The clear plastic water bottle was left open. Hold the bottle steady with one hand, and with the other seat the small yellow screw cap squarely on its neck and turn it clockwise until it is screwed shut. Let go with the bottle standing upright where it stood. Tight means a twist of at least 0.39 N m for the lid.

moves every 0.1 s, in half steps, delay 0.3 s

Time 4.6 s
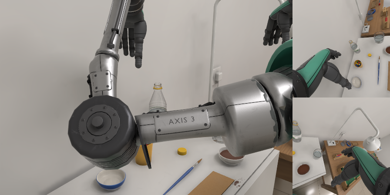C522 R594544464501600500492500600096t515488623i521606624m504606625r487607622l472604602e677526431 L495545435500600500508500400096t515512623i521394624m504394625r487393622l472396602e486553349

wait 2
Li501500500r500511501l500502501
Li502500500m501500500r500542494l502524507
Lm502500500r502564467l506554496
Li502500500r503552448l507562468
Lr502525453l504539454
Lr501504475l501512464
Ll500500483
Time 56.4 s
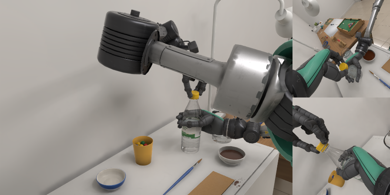C522 R527606469403502476476498597015t515528622i521563624m505554624r488560620l472589609e649581419 L537583471501600501417501444021t521472624i524434625m505438624r490457556l478458551e493524380

hold
hold
L500500497499488501500
L499500501499472501500t491468486
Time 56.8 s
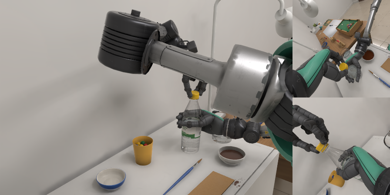C522 R527606469403502476476497597015t515528622i521563624m504555625r488560620l472589609e649581419 L537583471500600501415501448021t520473624i524434625m505438625r490457556l478458551e493524381

L497500503500468500500
Ri499491498m500499499r501497499l501500500 L498500504500470500500
L499498501500482500500
L500498500500494500500
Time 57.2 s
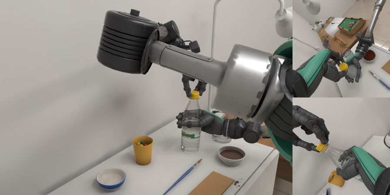C522 R527606469403502476476498597015t515528622i521562624m504555625r488560620l472589609e649581419 L537583471500600500420500439021t514472624i524434626m505438625r490457556l478458551e493524379

Rt501518495i500489496m500497498r500496498l500496501 Lt498469487i497519493
L500498500
Rm500498499l500499500
Lt500469487
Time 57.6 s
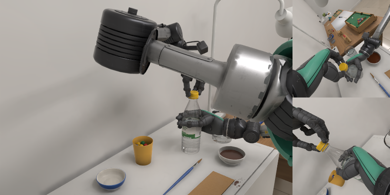C522 R527606469403502475475499597015t516528622i520563624m504554624r488559619l473589609e649581419 L536583472501600500431501428021t510472623i524435625m505437625r490457556l478458551e492523377

Rt500516496i500492499
L500496500499502501500
hold
Lt501468487
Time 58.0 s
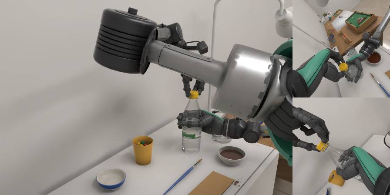C522 R527607469403502475475499597013t516529622i521561622m504553623r488558618l473587609e649581419 L536583472501600500431501428021t510472623i525435625m505437625r490457556l478458551e492523377

Rt499517496i499489497m501500500r500498499 L500496497
hold
Rt500508498i500495499r500499500
R504504499t501500500i501501500m499500500r500499500 L500498500
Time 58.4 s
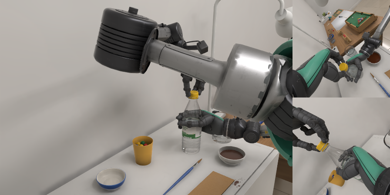C522 R527607469403502475475499597014t516529622i521563624m504553623r488558618l473587609e649581419 L536583472501600500431501428021t511472623i525435625m506437625r490457556l478458551e492523377

Rt501499500m499501500r500501500 Lt502468487i496520493m500514494
Ri500502500m499502500r500501500l500501500
Rt499500500i500501500m500503500r500502500l500503500
Ri500502500m500503500r500503500l500505499
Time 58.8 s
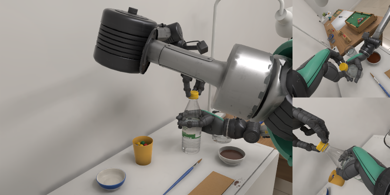C522 R527607469403502475475499597018t517526622i521564624m504553623r488558619l473588609e649581419 L536583472501600500431501428021t511472623i525435625m506437625r490457556l478458551e492523377

Rt498492501i500509501m500514501r500513502l500506498 Lt503468487
Rt498484501i499518501m500523502r500520502l501507497
Rt497477500i499526500m500527502r500524502l501512494
Rt498475500i500522500m500520502r500517502 Lt506471490i496518494m500513495
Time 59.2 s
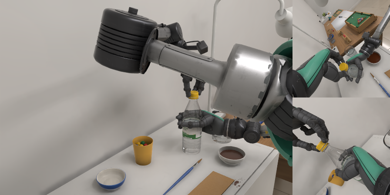C522 R527607469403502475475499597025t517522623i521568624m504557623r488561619l472593608e649581419 L536583472501600500430501428021t512472624i525435625m506437625r490457556l478458551e492523377

Rt500484500i500514500m500519500r500518501l499507496 L501498499t507478493i497514495m500511496
Rt501495500i500504500l499502499 Lt508478493
Rt501503500l499500500 Lt508477493
Rt500504500i500499500
